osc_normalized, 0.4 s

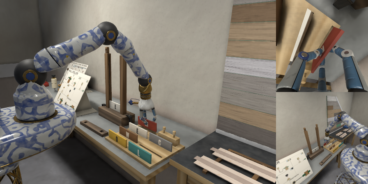R 601 -107 25, 10 0 -100, 99 -3 10, 20, tips 0 -7 147, 20 12 147, -20 12 146. Base. Camera -173 -824 497, 67 69 -27, 72 -70 2

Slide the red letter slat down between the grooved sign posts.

[-0.128, 0.128, 0.548, -0.071, -0.377, 0.062, 0.93, 0.000, 0.000, 0.000, 0.000, 0.000, 0.000, 0.000, 0.000, 0.000, 0.000, 0.000, 0.000]
